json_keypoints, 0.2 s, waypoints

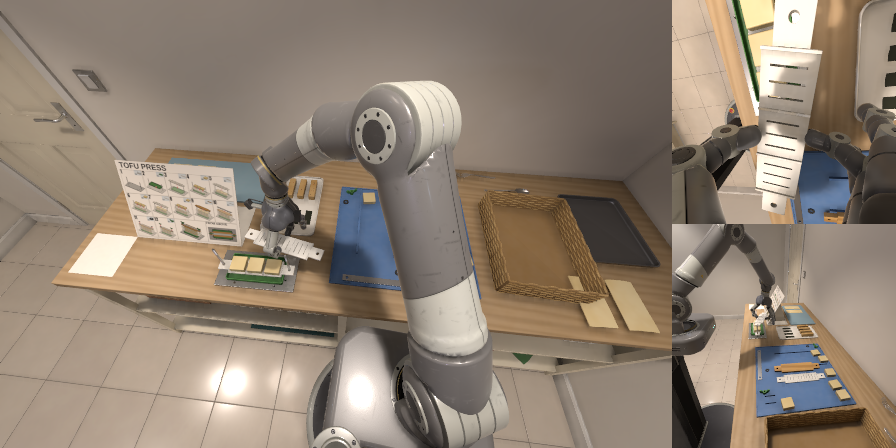R 404 408 161, -16 3 -99, 98 -13 -16, 48, tips 0 -38 162, 30 95 176, 0 34 163, -30 94 176. Base. Head 10 55. Camera 12 169 872, 57 10 -82, 17 -99 0
{"arm": {"points": [423.7, 404.8, 279.4, 370.9, 412.9, 166.6, 437.5, 403.7, 155.4], "thumb": [0.0, -37.8, 161.7], "index": [30.3, 95.0, 175.9], "middle": [0.0, 33.7, 163.1], "ring": [-30.3, 94.2, 176.4]}, "base": [0.0, 0.0, 0.000], "head": [0.173, 0.958]}

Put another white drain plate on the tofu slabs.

{"arm": {"points": [405.8, 455.1, 280.3, 358.7, 459.3, 166.9, 411.2, 458.9, 157.6], "thumb": [0.0, -30.9, 158.7], "index": [30.3, 94.7, 176.0], "middle": [0.0, 25.0, 160.4], "ring": [-30.3, 94.5, 176.0]}}
